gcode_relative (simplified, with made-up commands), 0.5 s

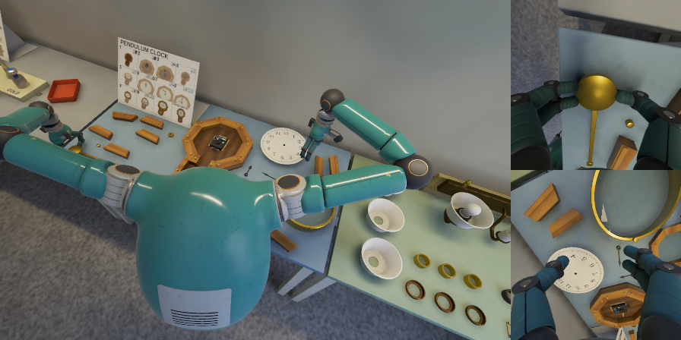R 348 -351 202, 0 0 -100, -81 59 0, 80, tips 0 -49 145, 12 48 147, -12 48 147. L 393 669 11, 0 1 -100, 97 -25 0, 47, tips 0 34 131, 12 -30 131, -12 -30 131. Base. Camera -257 -103 907, 57 -4 -82, 4 -100 7

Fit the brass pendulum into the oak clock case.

T1 G91 G1 X0.0 Y0.0 Z0.0 A0.0 B0.0 C0.0 S80.0
T2 G91 G1 X0.2 Y0.2 Z56.1 A0.0 B0.0 C0.0 S32.0
